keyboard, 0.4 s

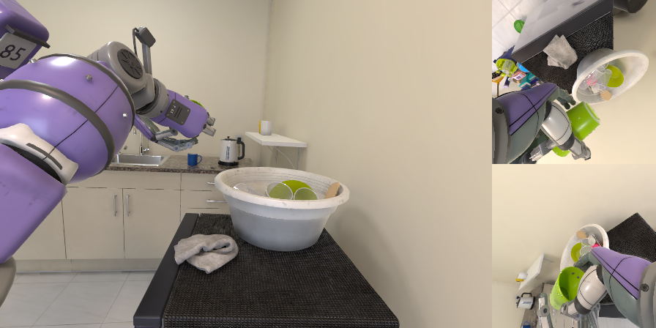R -125 10 567, -17 14 98, 91 41 10, 58, tips 14 8 124, 23 82 125, 6 81 125, -10 42 56. L -138 17 598, 96 -23 15, -25 -96 14, 85, tips 15 4 124, 24 -97 126, 6 -96 126, -10 -40 66. Camera 362, 1 19 98, 100 -7 0

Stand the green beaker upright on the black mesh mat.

R> d8 r2 w1 x15 L> a30 f7 s4 x1
